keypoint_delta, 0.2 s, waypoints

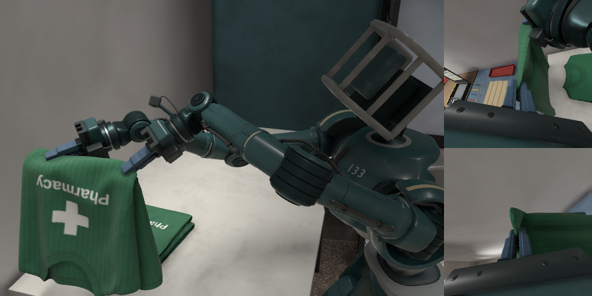R -390 448 940, -89 21 -40, 9 95 30, 7. L -203 445 880, -80 56 -23, 24 64 73, 8. Base. Camera 1658, 0 41 91, 100 1 0

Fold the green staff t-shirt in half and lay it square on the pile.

R485506531499504501498495498 L484504526499497498501503505 B500500500
